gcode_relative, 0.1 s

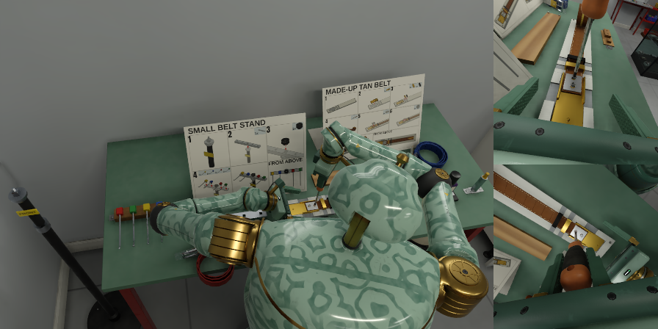R 436 34 179, 0 0 -100, -93 36 0, 33. L 413 84 43, 35 -84 -42, -92 -38 0, 110. Base. Camera -340 147 1188, 61 11 -79, 21 -98 3

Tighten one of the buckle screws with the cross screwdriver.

T1 G91 G1 X0.0 Y0.0 Z0.0 A0.0 B0.0 C0.0 S0.1
